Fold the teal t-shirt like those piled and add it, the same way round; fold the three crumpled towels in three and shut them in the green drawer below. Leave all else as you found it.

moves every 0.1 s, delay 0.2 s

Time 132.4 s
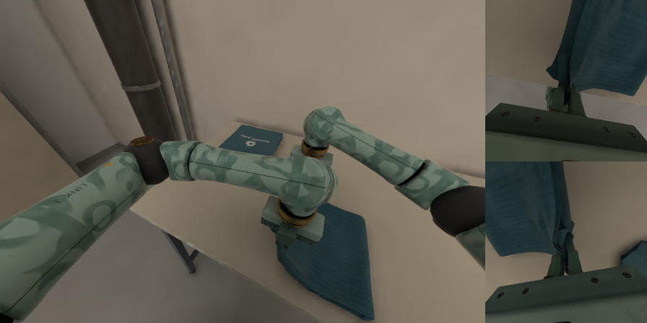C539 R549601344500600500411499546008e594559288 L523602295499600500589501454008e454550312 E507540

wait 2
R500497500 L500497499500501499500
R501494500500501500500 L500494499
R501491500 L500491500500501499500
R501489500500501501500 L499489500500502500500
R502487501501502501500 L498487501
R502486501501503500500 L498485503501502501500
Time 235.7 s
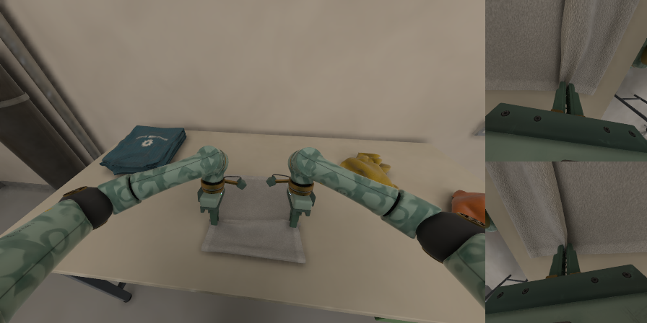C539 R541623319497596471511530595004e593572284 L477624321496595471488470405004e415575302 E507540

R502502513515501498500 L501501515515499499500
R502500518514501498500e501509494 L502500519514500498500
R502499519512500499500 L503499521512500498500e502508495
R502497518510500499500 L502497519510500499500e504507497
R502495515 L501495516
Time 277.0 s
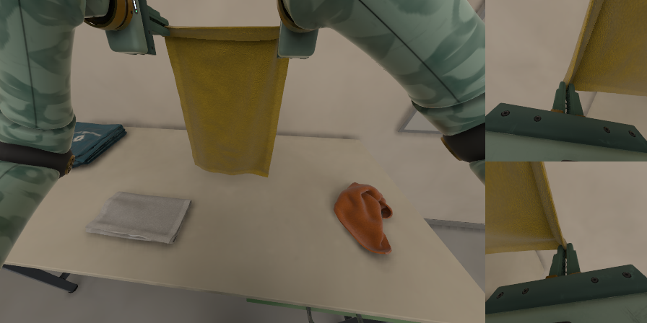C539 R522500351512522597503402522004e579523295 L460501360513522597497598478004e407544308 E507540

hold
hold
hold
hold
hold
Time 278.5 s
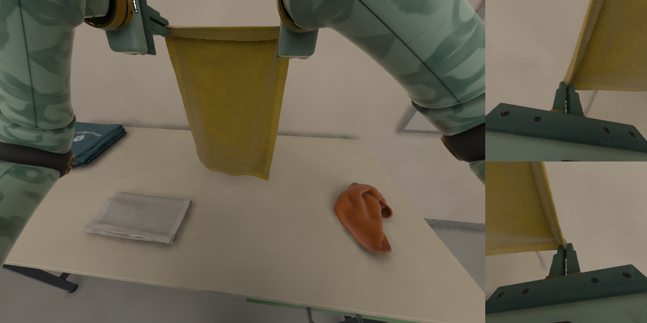C539 R522500351512522597503402522004e579523295 L460501360513522597497598478004e407544308 E507540

hold
hold
hold
hold
hold
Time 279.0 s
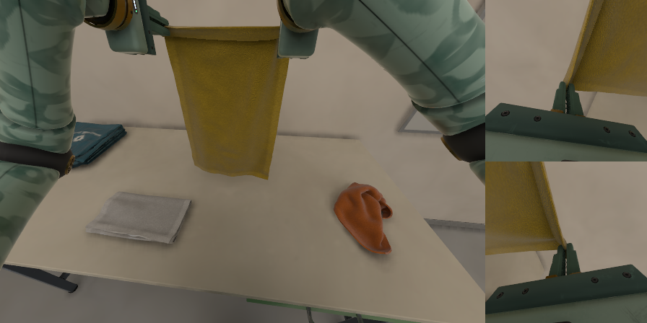C539 R522500351512522597503402522004e579523295 L460501360513522597497598478004e407544308 E507540

hold
hold
hold
hold
R502500503 L502500503
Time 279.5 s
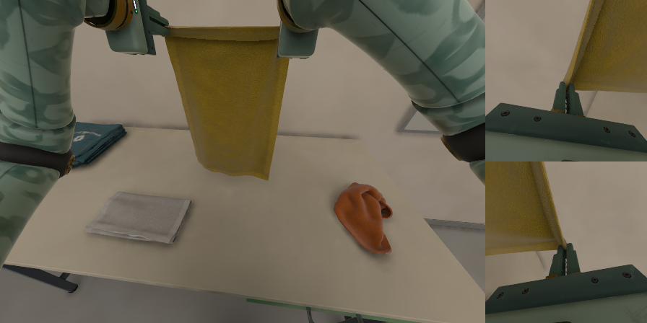C539 R522500351512522597503402522004e579523295 L460501360513522597497598478004e407544308 E507540

R504501507 L504501507
R506502510 L506502510500500500500
R506502511500500500500 L506502511
R507503513 L507503513500500500500
R508504514500500500500 L508504514
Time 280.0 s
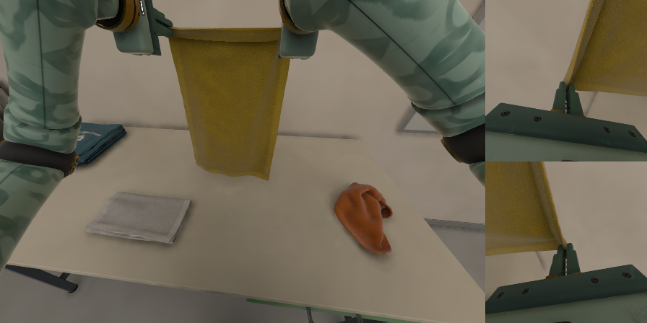C539 R523500354512522597503402522004e579524295 L461501362513522597497598478004e409545308 E507540

R510506516 L509505516
R510507516499500500500 L510506516500500500500
R510508516 L510508515499499500500
R510510515 L510510515
R511513513499499500500 L511513514499500500500
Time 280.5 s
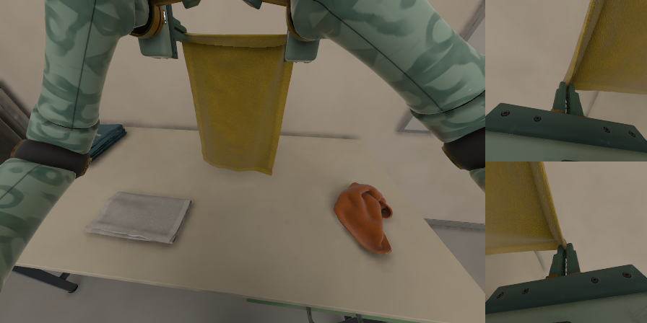C539 R528504363513524596504403524004e582527294 L466504371513523596496597477004e413547310 E507540

R510514511 L510515511
R509516508499500500500 L509516507499500499500
R508517504499500500500 L508517504
R506520499497500500500 L506520500497499500500
R506523495495500500500 L505523495495500501500
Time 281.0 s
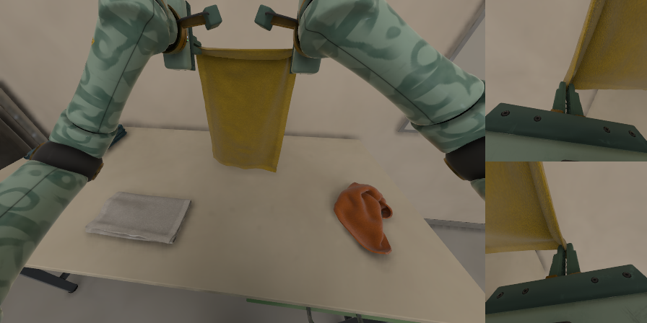C539 R534511370512526596504403526004e586532294 L472512378512526596497597474004e417550311 E507540

R505526491494500500500 L504525491494500501500
R502526488493500500500 L502527488493500501500
R500525486492500501500 L500525486492500501500
R499523484490500501500 L498523484490500501500
R498520481489500501500 L498520482489499501500
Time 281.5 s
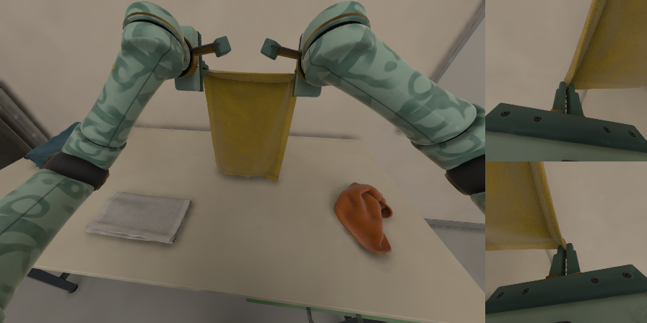C539 R536524367512534593504406534004e590539292 L474525375512534593495594466004e417556310 E507540

R498518478489500501500 L498519479489499501500
R498518476489500501500 L497518477489500502500
R497518475489500501500 L496518475489500502500
R497518474489501501500 L497518474489500501500
R497518474489501501500 L497517475489500501500
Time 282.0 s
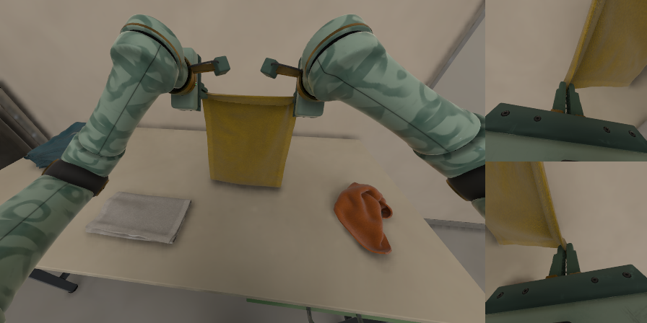C539 R535536357510551586506414550004e592541292 L473536365511551586494586450004e416558309 E507540

R497518475488500501500 L497518476489500501500e480480496
R498518477488500501500 L497519476488500502500e481479496
R498519477489500501500 L496519477488500501500
R497520477489500502500 L497520478488500501500
R497520478488500502500 L497520478488500502500
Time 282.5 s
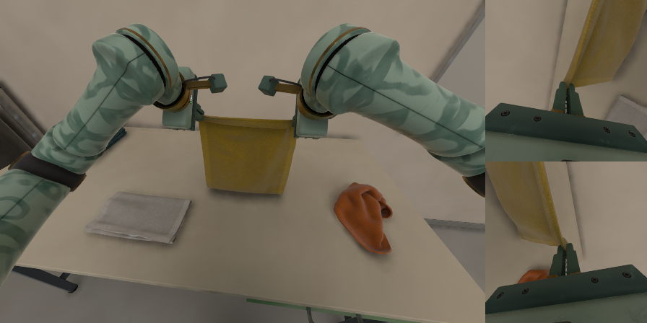C539 R534545345510565575508424565004e594537290 L472545353510564576492577436004e408552307 E507540

R498520478488500501500 L497520478488500502500
R498519478489500501500 L497520477488500501500
R498519478489500501500 L497520478489499501500
R497520478488500501500 L497520478489500501500
R497520478488500501500 L497520478488500501500e495500497
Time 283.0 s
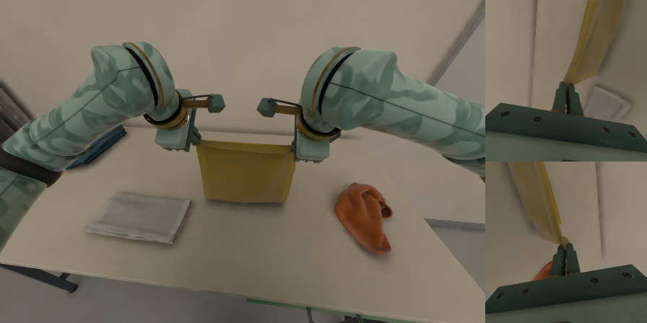C539 R532557332508580560510440579004e597534289 L470558340508580559490560420004e402547305 E507540

R497520477489500502500 L497520478488500502500e497501498
R498520477489500502500 L498520478489500502500
R498519478489500501500 L498520478489500501500
R498519478489500501500 L497520479489500501500
R497520479490500501500e502510500 L497520479490500501500
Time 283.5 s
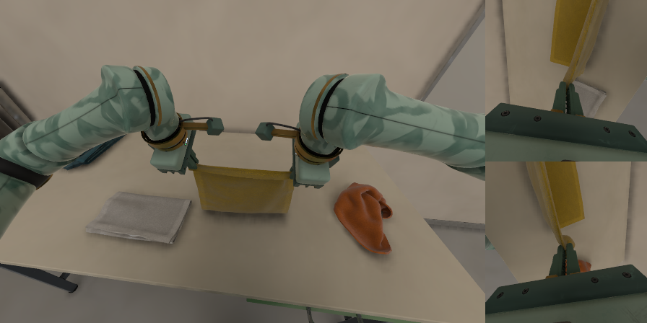C539 R531567321505590544511456589004e598535288 L469568329505590544489544411004e399547303 E507540

R498519479491500501500e502512500 L498519479491500501500
R498519479491500501500e501512500 L497519479492500501500
R498519479491500501500e501512500 L497519479492500501500
R497519479492500501500 L497519480492500501500
R498518480492500501500 L498519481492500501500
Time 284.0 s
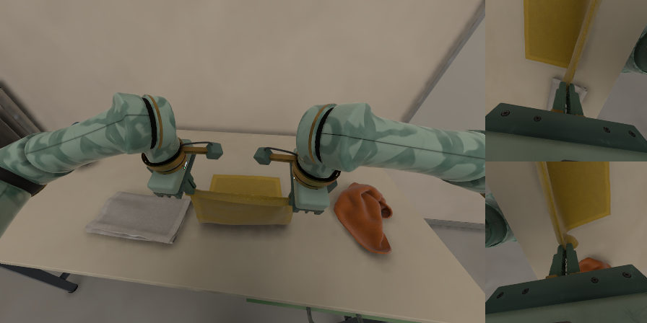C539 R529579309503597526512474596004e598540288 L467580317504596526488526404004e396550301 E507540

R498516481492500501500 L498517482492500501500
R498515482493500501500 L498515483493500501500
R498514484494500501500 L498514485493500501500
R499513486494500500500 L498513486494500501500
R499512488494500500500 L498512488495500501500e500510497
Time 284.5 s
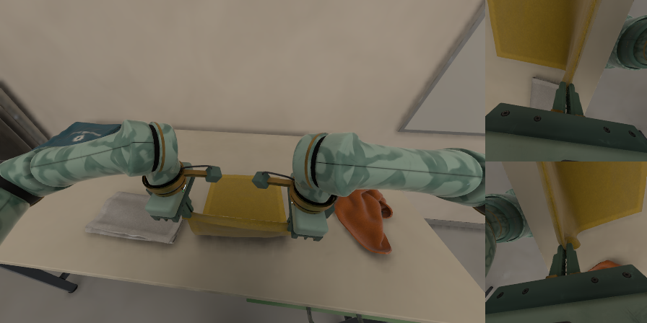C539 R528589299501599512513488598004e599546288 L466589307502599513488513402004e395554300 E507540

R498510489495500501500 L498510489495500501500
R499508490496500501500 L499508490496500501500
R500507492497500500500 L499507492497500500500
R500506494497500500500 L499506494497500500500
R499504495 L499504495
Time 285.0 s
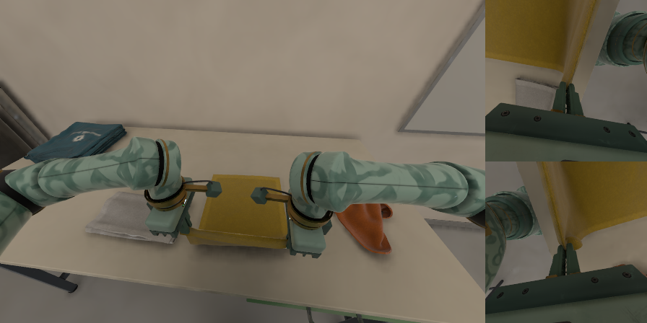C539 R527595292500600503513497599004e599550287 L465596300500600504488504401004e395558298 E507540

R500502497 L500502496
L500501498
hold
hold
hold
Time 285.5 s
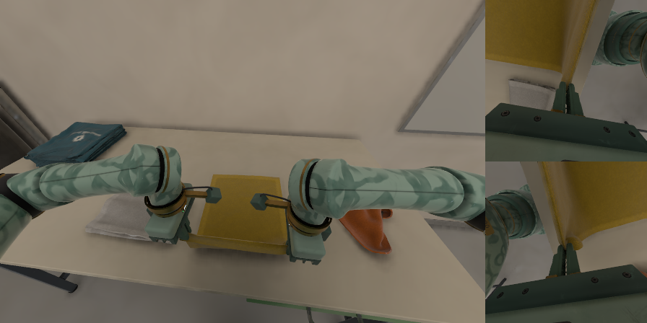C539 R527597290500600501513499599004e599552287 L465598298500600501488501401004e394560298 E507540

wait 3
R500502499499500500500 L500502500499500500500
R500505499e500509498 L500505500
R500508500499499500500 L500508499
R501510501 L501510499
R501512502499499500500 L501512500499499501500
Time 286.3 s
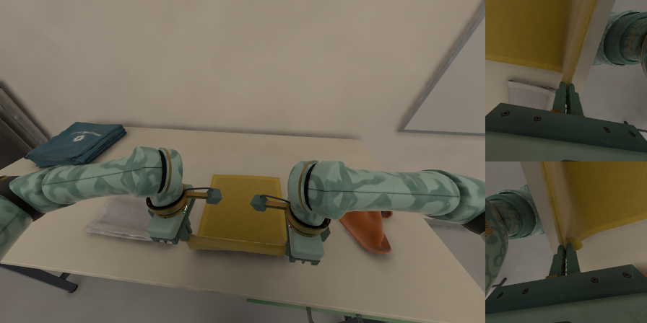C539 R527599291500600500513500599004e599554287 L465600299500600501488501401004e394561297 E507540

R501513503499499500500 L500513501
R501512504498499500500 L500511502498499500500
R501509507498499500500 L500508503497499500500
R501506510497499501500 L501506507497499500500
R501505514497499501500 L501505511497499500500e504507500
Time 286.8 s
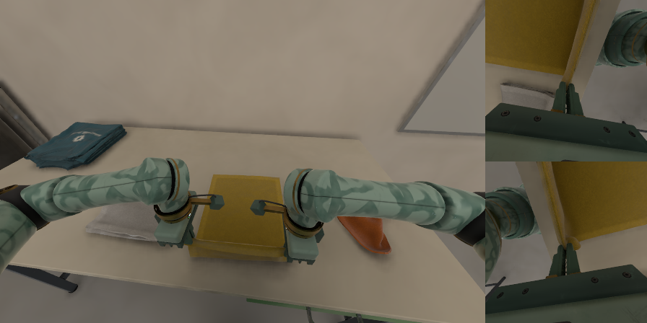C539 R527605292500600499511501599004e599560285 L465606299500600499489499401004e395566296 E507540

R501505517496499500500 L501504514496499501500
R501504519496499500500 L501504517496499501500
R501503520497499501500 L501504518496499500500
R501504519497499501500 L501504518497499500500
R501505518496499500500e493507502 L501504517497499500500
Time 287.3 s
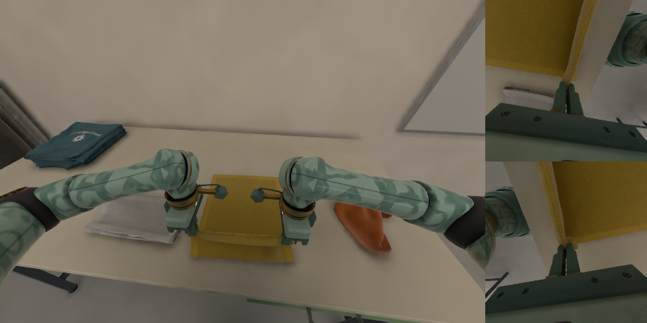C539 R528608301499600491509509599004e597562285 L466609307499600491491491401004e397568296 E507540

R501506516496499500500 L501505516497499500500
R501507515497499500500 L501506514496499500500
R501507514497500500500 L501507513496500500500
R500507514496500500500 L501508512496500500500
R501508514496500500500 L500508513496500501500
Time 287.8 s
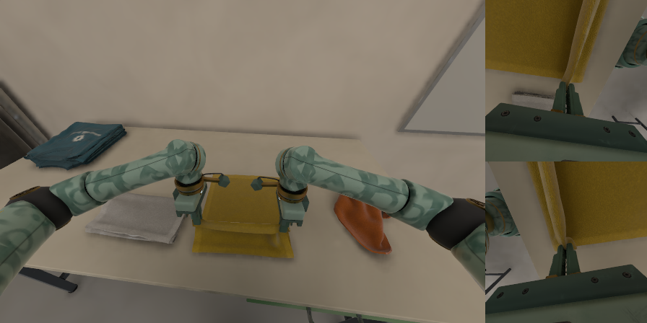C539 R529611311499599485507515599004e594565286 L466612315499599484492484402004e400569298 E507540

R501509513496500501500 L500509513496500501500
R501510512496500501500 L501509512496499500500e510508501
R501511512496499500500 L501510512496499500500
R500511512497499500500 L500511512497500500500
R500510512497500500500 L501510511497500500500
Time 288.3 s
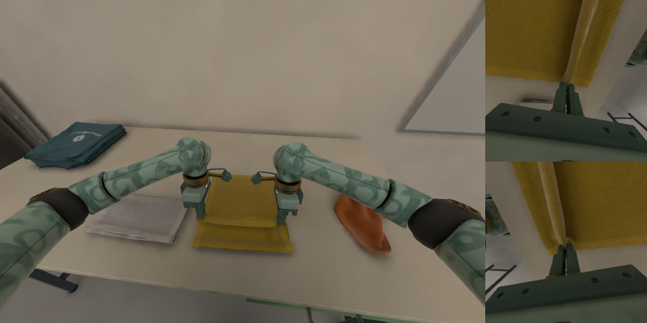C539 R529617318498597477507523597004e589567288 L467617323498597477493477403004e405572299 E507540

R501509510497500500500 L501509510497500500500
R501508508497500500500 L501508508497500500500
R500507506498500500500 L500507506
R500505504498500500500 L500505504499500500500
R500504503 L500503503499500500500
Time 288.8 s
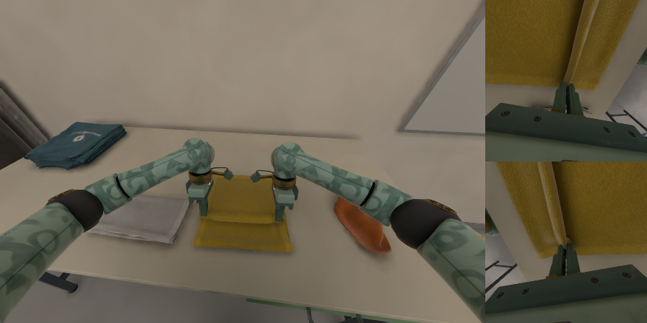C539 R530622324498596472506528596004e583570289 L467622328498596471493471404004e410575300 E507540

L500501502499500501500
hold
hold
L500500499499500500500
hold
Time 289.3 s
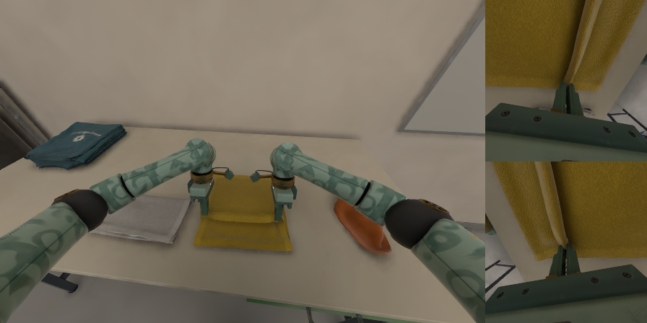C539 R529623325498595470506530595004e581570290 L467624330497595470493470405004e412575301 E507540

hold
hold
R501503504506500500526 L501501504507499499526
R502504510513500500500 L501503510514499499500
R502502516515500500500 L501502516516500499500
R502500520514500499500e501508496 L501500520514500499500
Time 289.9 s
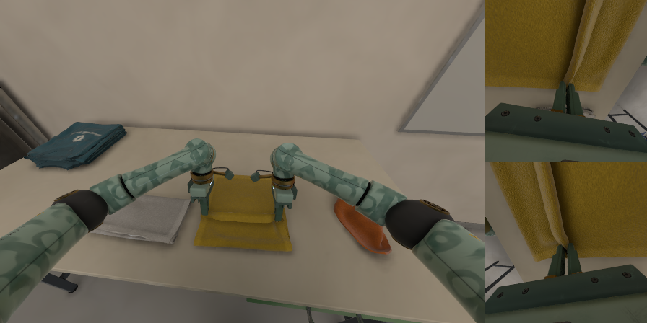C539 R530624326498596473506527596022e582571289 L468624330498596474494474404010e412576300 E507540

R502499522512500499500 L500499522512500499500e503510495
R502498521510500500500 L500498521510500499500
R501495518507500500500 L501496517506500500500
R501493514 L501492514
R501489513 L500488513501500500500
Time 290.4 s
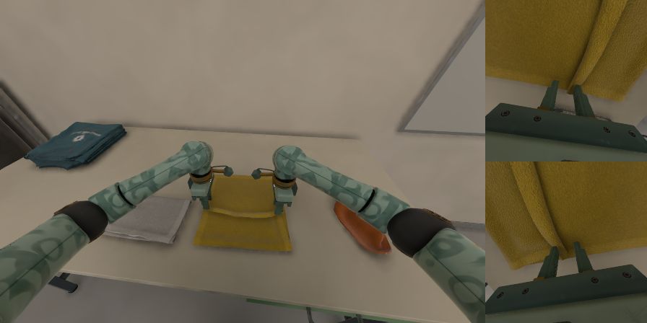C539 R531624337499600497506503600030e583574287 L468625341500600498494498400030e412581297 E507540

R502486512 L500486512
R502482511 L500482511
R501480509 L500480509
R501484506 L500483506
R500488504 L500488503
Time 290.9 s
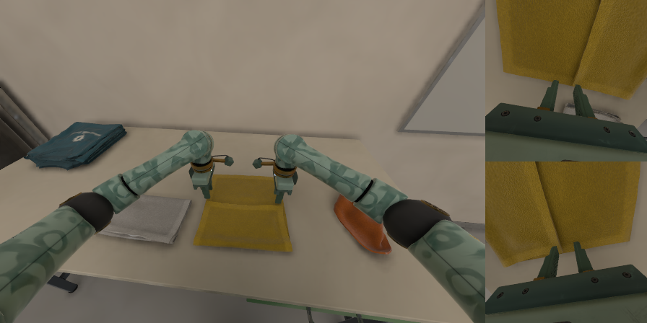C539 R532618344499600499506501600030e580570290 L468618348500600500494500400030e415577301 E507540

R500493502 L500494501
hold
hold
hold
B503500501
B508501503
